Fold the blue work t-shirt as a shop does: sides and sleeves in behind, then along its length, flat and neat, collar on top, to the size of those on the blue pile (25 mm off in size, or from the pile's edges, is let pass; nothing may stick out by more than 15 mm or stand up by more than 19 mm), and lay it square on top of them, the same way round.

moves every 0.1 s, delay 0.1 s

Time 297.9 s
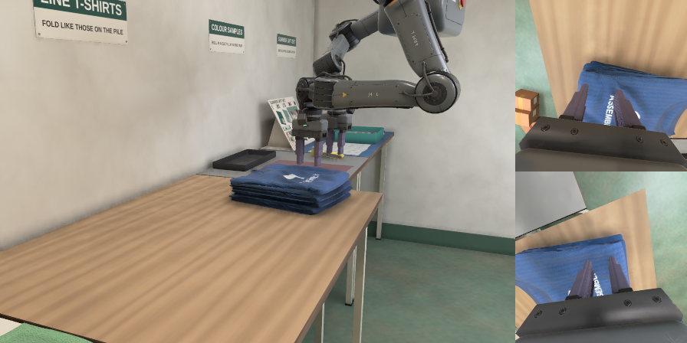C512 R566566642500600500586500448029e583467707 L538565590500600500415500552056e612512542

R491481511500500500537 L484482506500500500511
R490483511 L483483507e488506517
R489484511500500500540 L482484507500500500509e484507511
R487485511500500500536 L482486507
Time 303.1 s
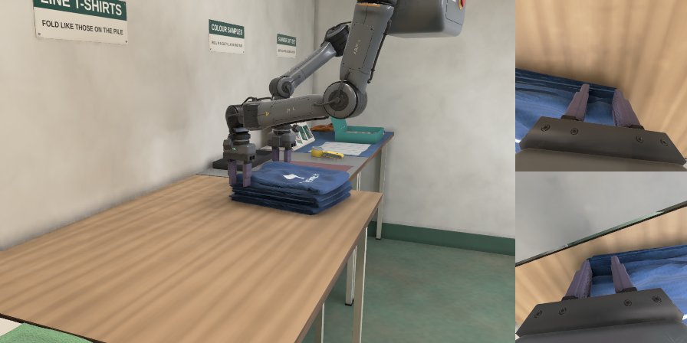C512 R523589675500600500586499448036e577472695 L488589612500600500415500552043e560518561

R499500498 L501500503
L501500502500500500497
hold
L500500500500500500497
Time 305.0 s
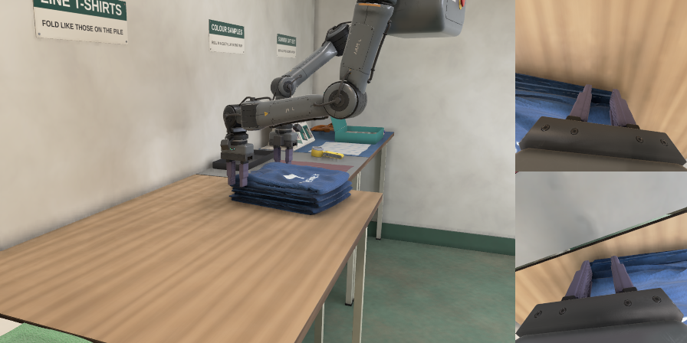C512 R526588679500600500586500448036e579471699 L485588608500600500415500552034e559518560

R505494509500500500504 L495494491500500500506
R505491504 L498490494
R505486499500500500510 L502486498500500500511
R506479495 L506480498
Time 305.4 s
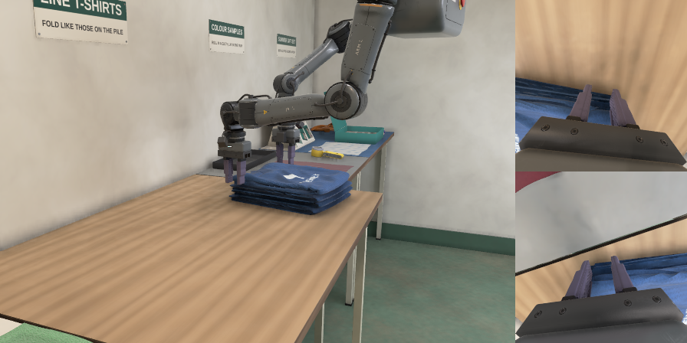C512 R528584681500600500586500448036e581468704 L484584605500600500415500552034e561519560

R508474494500501500516 L509474497500500500517
R510473492 L512473496
R510473490500500500526 L513474496500500500510
R511475488e502484510 L514475496
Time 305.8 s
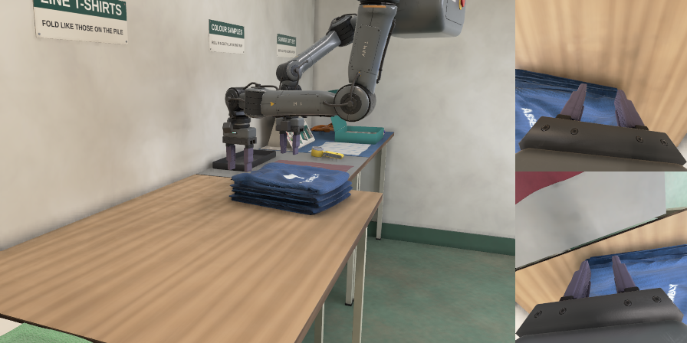C512 R532572677500600500585500448054e583461711 L489572604500600500415500552061e568520561

R513477487500500500517 L516476496500500500509
R513478485 L519478496
R514480483500500499507 L521480496499500499508
R514481482 L521481496
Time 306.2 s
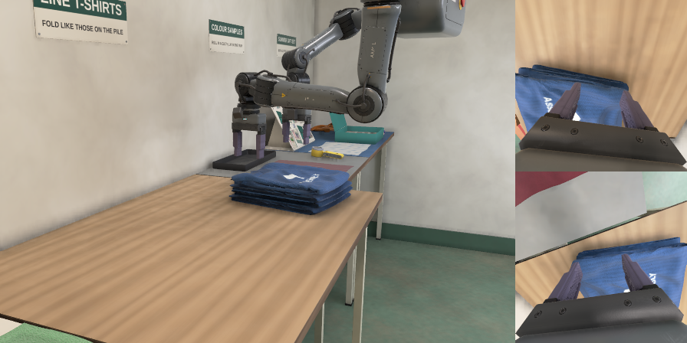C512 R537563672499600500585500448077e584457714 L496563602500600500415500552077e574520562

R514482482500500500507 L521482497500500500507e518500496
R514483482 L522484497
R514485483500500499505 L521485496500500500505
R512487484 L519486497
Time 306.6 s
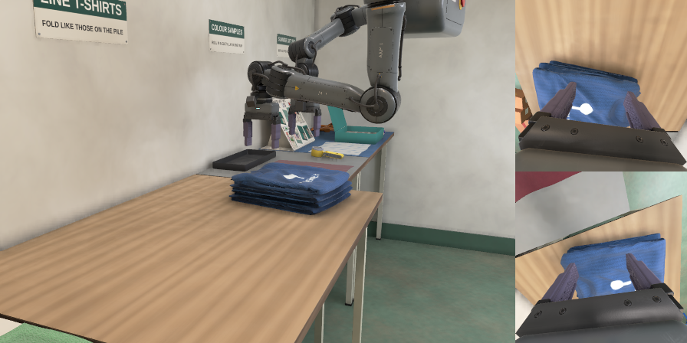C512 R544555664500600500585500448090e584454715 L506555601500600500415500552090e582520561

R510488485500500500504 L517488498500500499504
R510490487 L515491498
R508492490 L512493498
R504496494 L507496499
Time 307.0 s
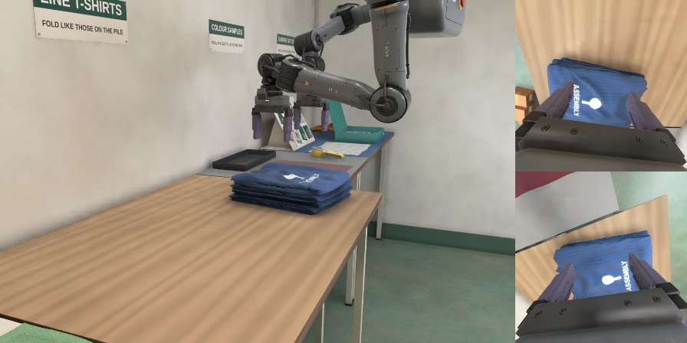C512 R549550657500600500585500448094e583452714 L513550599500600500415500552094e590519560

hold
L500500500
R500500500
L499500500500500500497
L495503503
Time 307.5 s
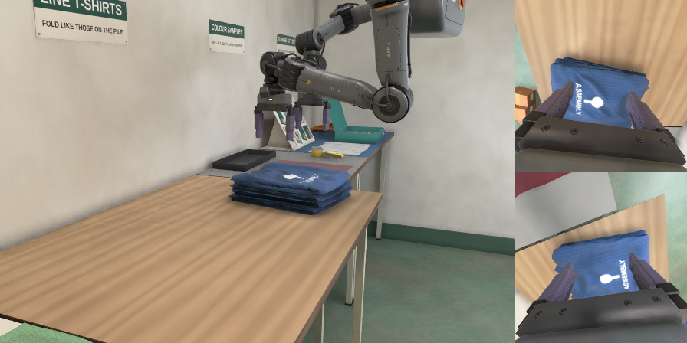C512 R549550657500600500585500448094e583452714 L514550599500600500415500552094e590519560

L491507506
L488510508
L486511509
L485512511500500500497
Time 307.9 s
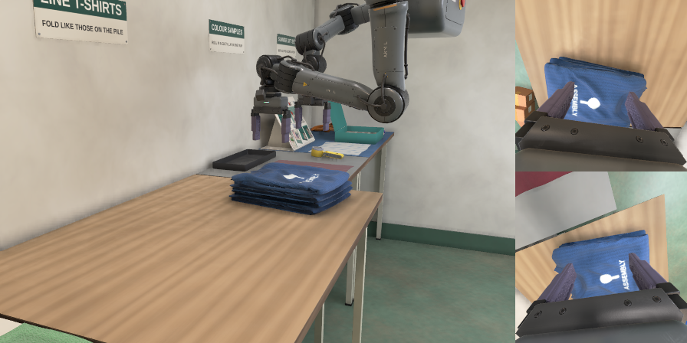C512 R549550657500600500585500448094e583452714 L510553602501600500415500552091e585520561

L483514512
L483516512500500501497
L483516512
L484517511500500500497
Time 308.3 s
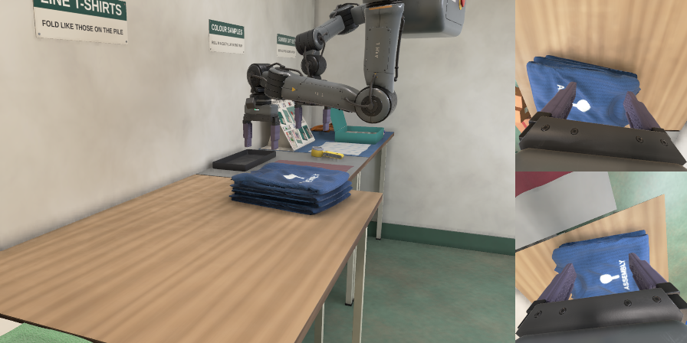C512 R549550657500600500585500448094e583452714 L502560607500600500415500552085e577520562

L484518510
L486519509500500500497
L489519508
L491518508501500501497
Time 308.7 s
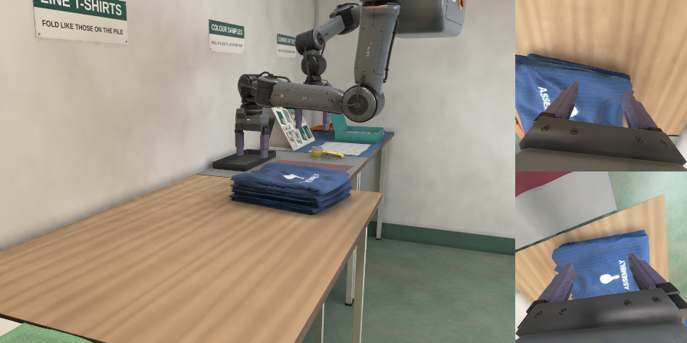C512 R549550657500600500585500448094e583452714 L496568612500600499415501552079e569520562

L492519507
L493518505500500500497
L494517504
L497515503500500500497
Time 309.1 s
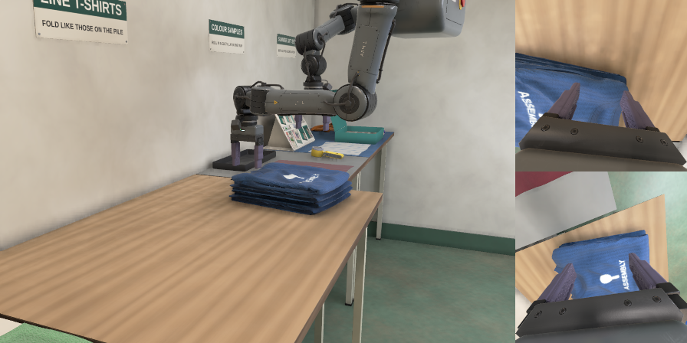C512 R549550657500600500585500448094e583452714 L493575614500600500415500552073e566519562

L499513501
L500512500500500500497
L501511501
L501509502500500500497
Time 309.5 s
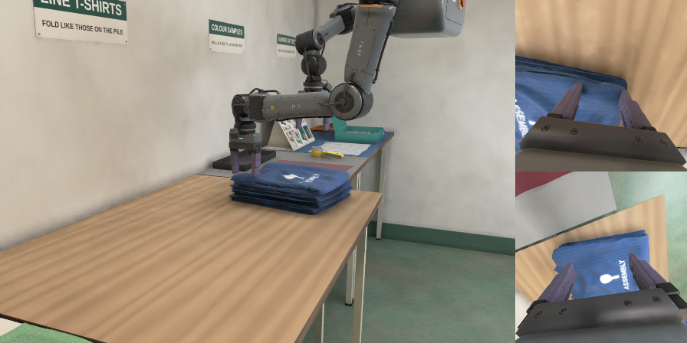C512 R549550656500600500585500448094e583452714 L492582615500600500415500552067e563519561

L501508501
L501507501500500500497
L501507501
L500506501501500501497
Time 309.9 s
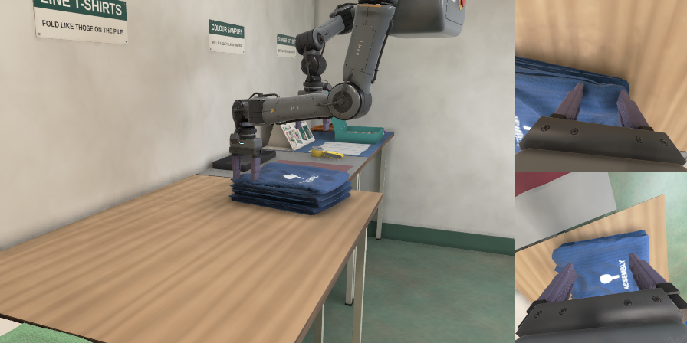C512 R549550657500600500585500448094e583452714 L492586616500600500415501552061e562519561

L500505500
L501504500500500500497
L501504501
L501503501500500500497
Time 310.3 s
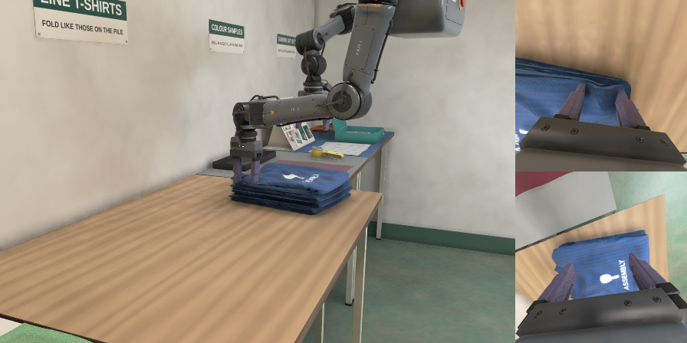C512 R549550657500600500585500448094e583452714 L492587616500600500415500552055e562519561

hold
L501502500500500500497
hold
L500501500500500500497
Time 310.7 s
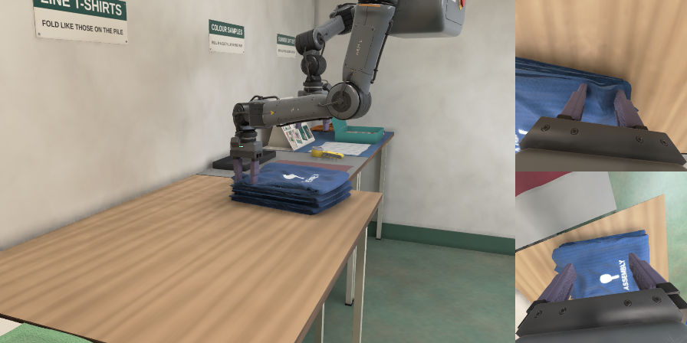C512 R549550657500600500585500448094e583452714 L492588616500600500415500552050e562519561

hold
L500502500500500500497
hold
L500501500500500500497
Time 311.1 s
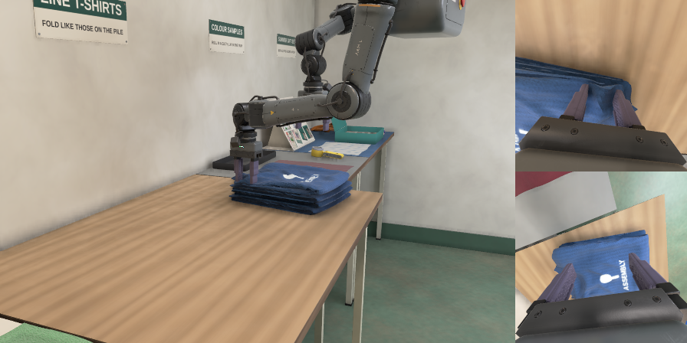C512 R549550657500600500585500448094e583452714 L492588616500600500414500552045e562519561

hold
L500500501500500500497
L500496501
L500492500501500501497
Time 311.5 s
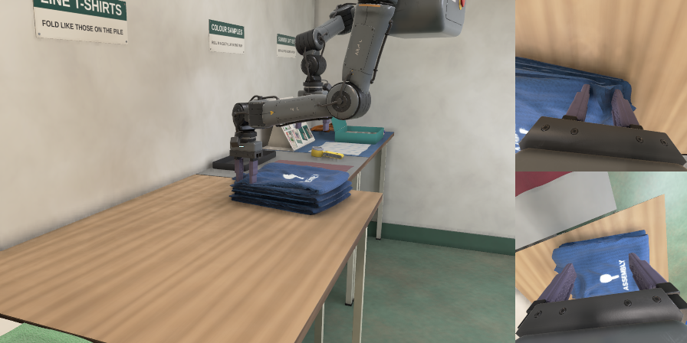C512 R549550656500600500585500448094e583452714 L492587616501600500414501552040e562519561

L501489500
L501486500500500500497
L500483500
L500482500500500500497
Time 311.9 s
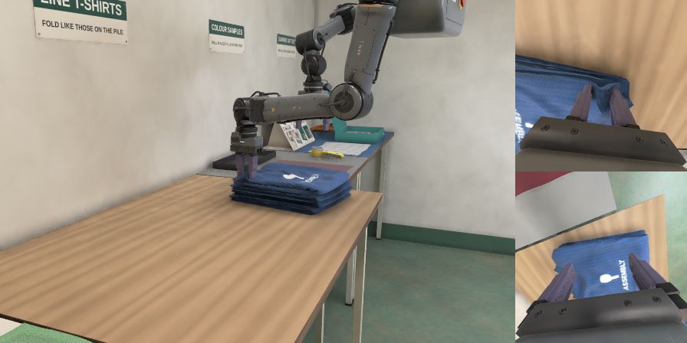C512 R549550657500600500585500448094e583452714 L493582616500600500414500552035e564519562

L502481498
L505479496500500500508
L507478494
L510479493499500500516
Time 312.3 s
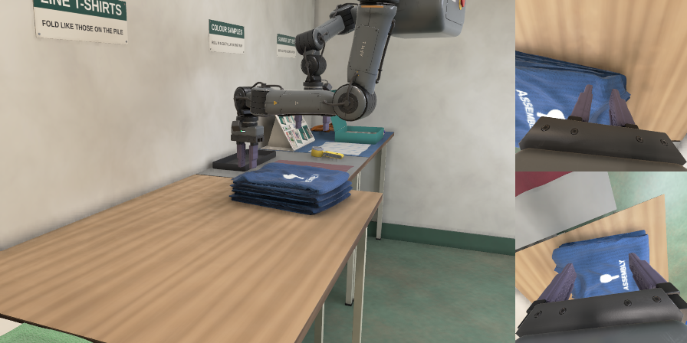C512 R549550657500600500585500448094e583452714 L494574615500600501414499552032e567519562

L511479491
L512480490500500499512
L513481490
L513483491500500500510
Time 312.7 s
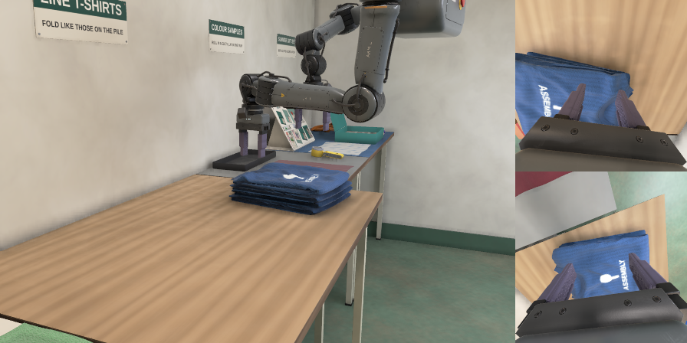C512 R549550657500600500585500448094e583452714 L499563611500600500414500552057e575520563

L513484490
L513485489500500500509
L513486490
L514488490499500499507
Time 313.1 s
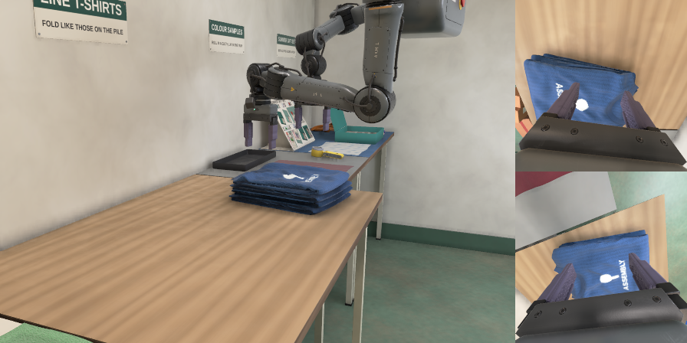C512 R549550657500600500585500448094e583452714 L504557607500600501414499552077e580520562

L513490490
L512491490500500500506
L511492491
L511494492500500500504
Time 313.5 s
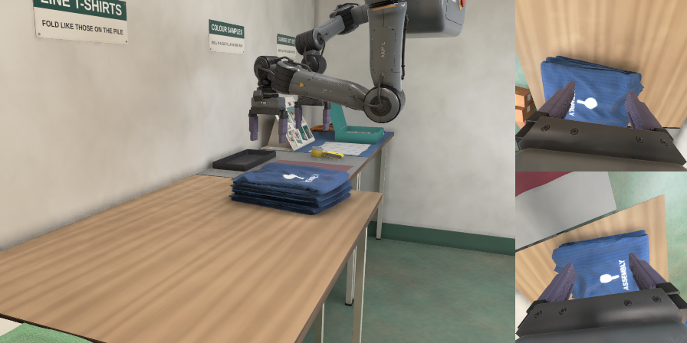C512 R549550657500600500585500448094e583452714 L511552602500600500414500552090e588519561

L509496494
L506497496
hold
hold
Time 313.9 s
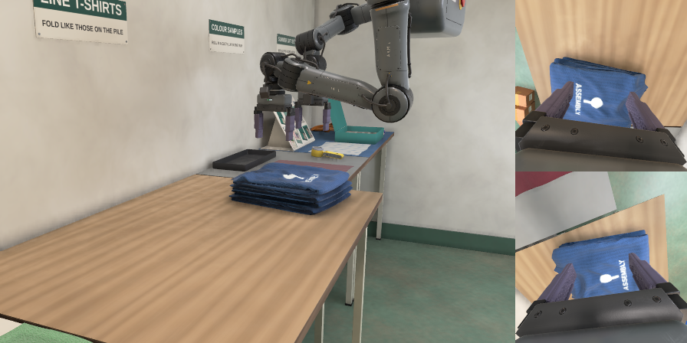C512 R549550657500600500585500448094e583452714 L514550599500600500414500552094e591519560

hold
L495504505500500500460
L489509510500500500460
L484513514500500500460
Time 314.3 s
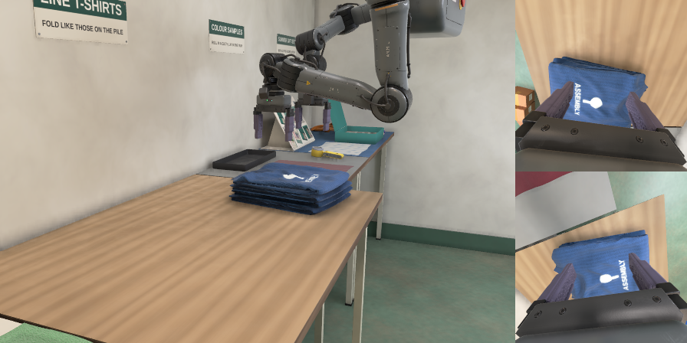C512 R549550657500600500585500448094e583452714 L512552602500600500415500552094e588519560

L482515517
L481518519500500500460
L481519519500500500460
L482520517500500500460
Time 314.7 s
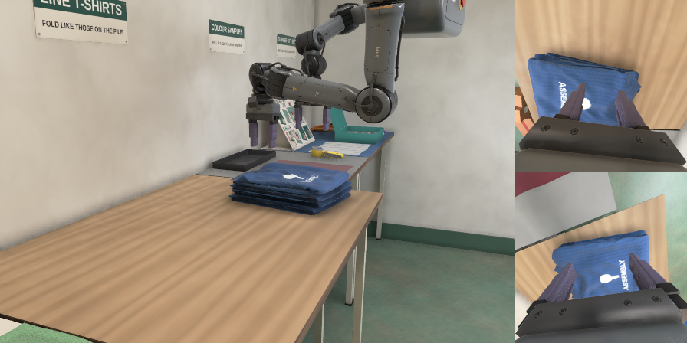C512 R549550657500600500585500448094e583452714 L503560609501600500414501552054e578520562

L483520515500500501460
L485520512501500501460
L487519510501500500467
L489518509
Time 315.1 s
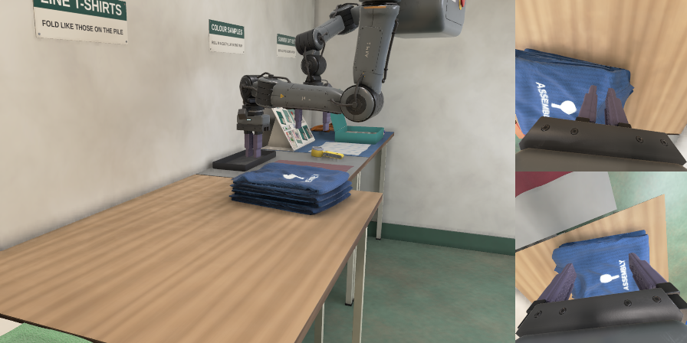C512 R549550656500600500585500448094e583452714 L497569615500600500414500552004e569519563

L491516508
L494513506
L495511504
L497509502
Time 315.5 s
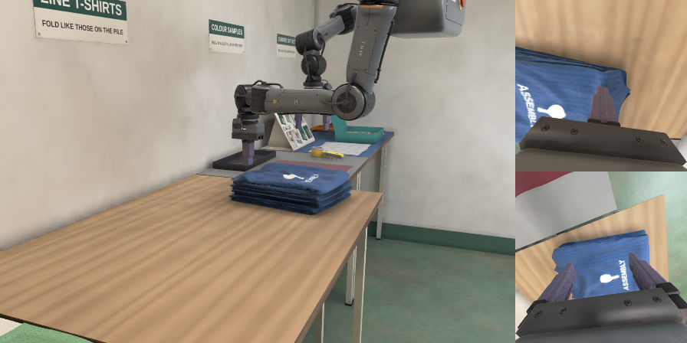C512 R549550657500600500585500448094e583452714 L493575618500600500415500552000e565519564

L499507501
L500504501
hold
hold
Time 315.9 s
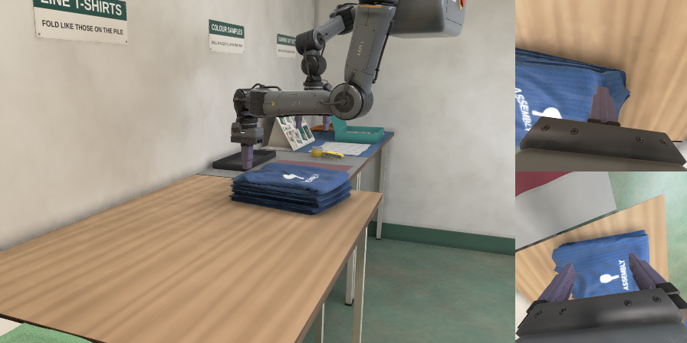C512 R549550657500600500585500448094e583452714 L493577618500600500414500552000e564519563

hold
L500507500
L499515500
L498516500
L497514501
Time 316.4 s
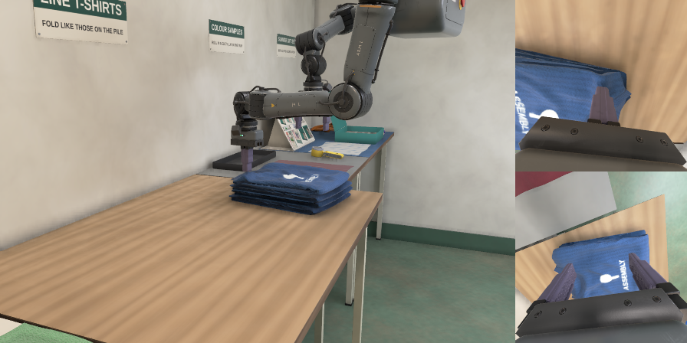C512 R549550657500600500585500448094e583452714 L493581618500600500414500552000e562519563

L497513502
L497511502
L497509502
L497507502
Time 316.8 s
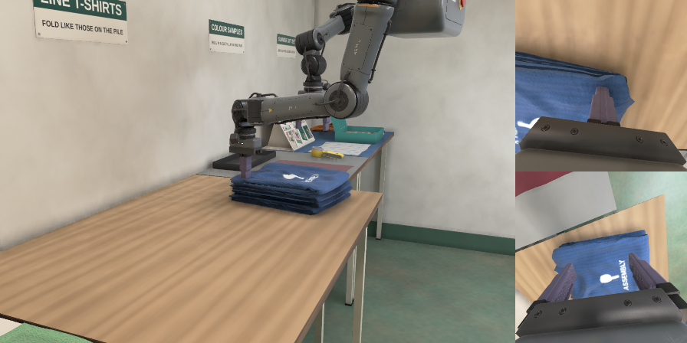C512 R549550657500600500585500448094e583452714 L491586619500600500414500552000e560518563

L498505501
hold
L499502501
hold
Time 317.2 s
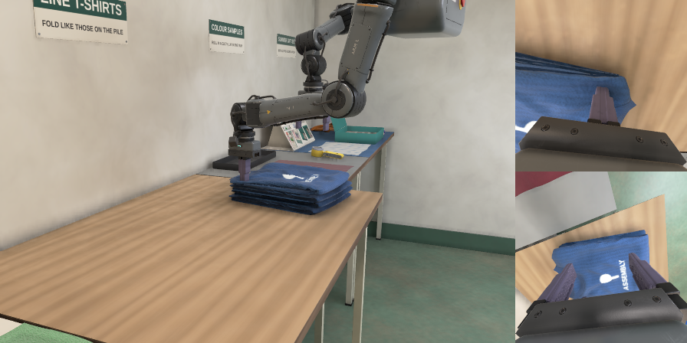C512 R549550656500600500585500448094e583452714 L491588620500600500414500552000e559518563

L499501500
hold
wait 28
L500499500
L500496500
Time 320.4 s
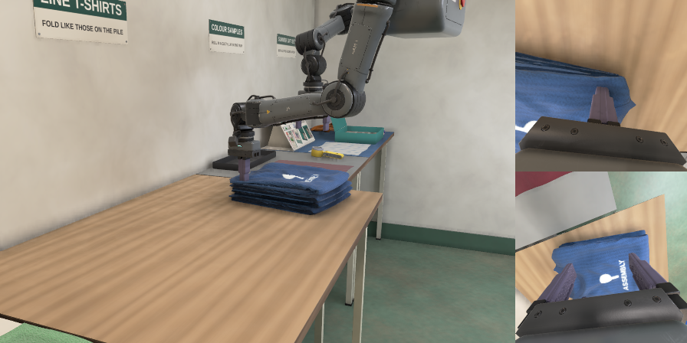C512 R549550657500600500585500448094e583452714 L491588620500600500414500552000e559518563

L500492500
L500487500
L500480500
L501477499500500500512
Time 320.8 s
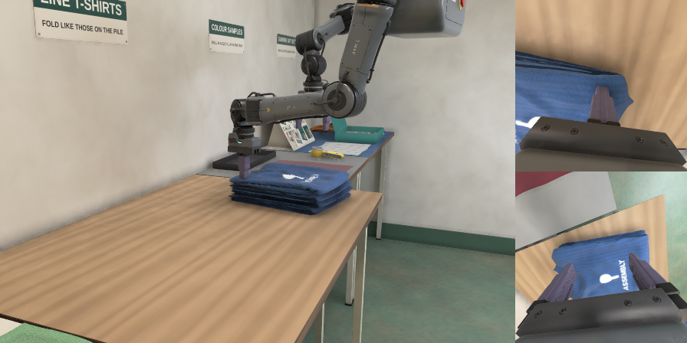C512 R549550657500600500585500448094e583452714 L491583620500600500414500552000e560518564

L503478498
L504481497500500500532
L506479496
L507475494499500500540
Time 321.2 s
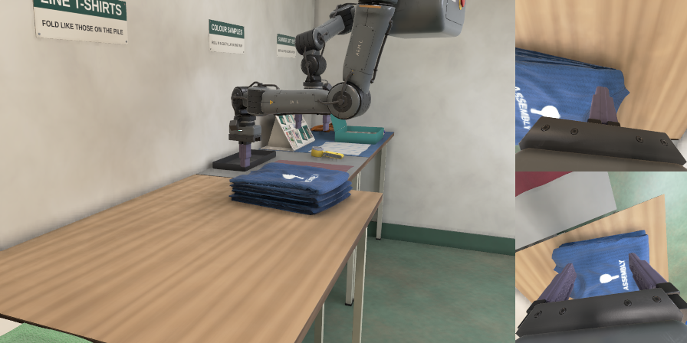C512 R549550657500600500585500448094e583452714 L492573619500600501414500552007e564519565

L510473491499500500540
L513473488500500500540
L517475486500500499527
L519477484500500499523
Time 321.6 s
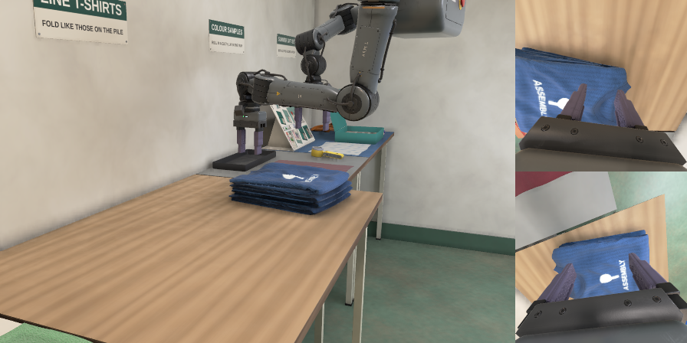C512 R549550657500600500585500448094e583452714 L497561614500600500414499552065e572519566

L521480482e523501492
L523483480499500500508e524501490
L523487480e525500492
L521490481500500500505e524499493
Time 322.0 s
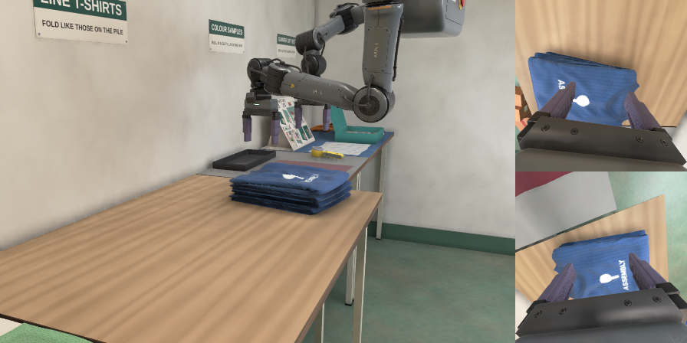C512 R549550656500600500585500448094e583452714 L507552606500600500414500552089e583520562

L518493484
L514496487
L507498493
L502500498
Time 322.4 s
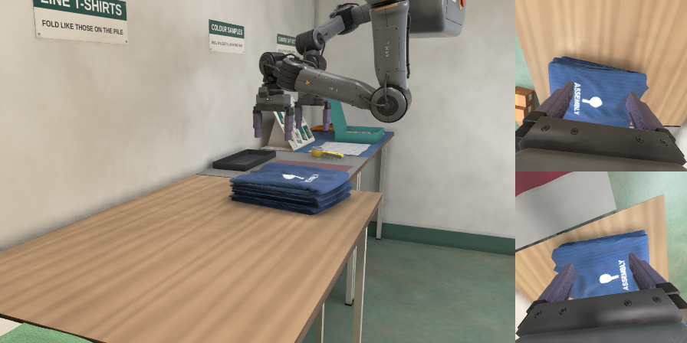C512 R549550656500600500585500448094e583452714 L514550599500600500414500552093e591519560

hold
hold
hold
hold
